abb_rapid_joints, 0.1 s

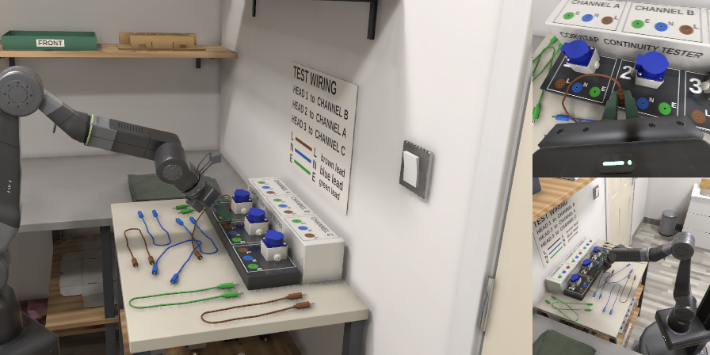R joints 32 22 84 20 32 151, 552 -327 71, 66 -19 -72, -27 -96 1, 12. Torso joints 258. Base. Camera -481 -1269 636, 75 59 -31, 63 -78 4
MoveAbsJ [31.6,22.2,84.3,20.0,32.3,151.2], vmax, fine, tool0;
g_MoveTo 11.6;
Set_torso [257.8];
Set_base [0.0,0.0,0.0];

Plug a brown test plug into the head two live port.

MoveAbsJ [31.6,22.7,84.8,20.5,31.5,150.5], vmax, fine, tool0;
g_MoveTo 0.0;
Set_base [-0.1,0.0,0.0];
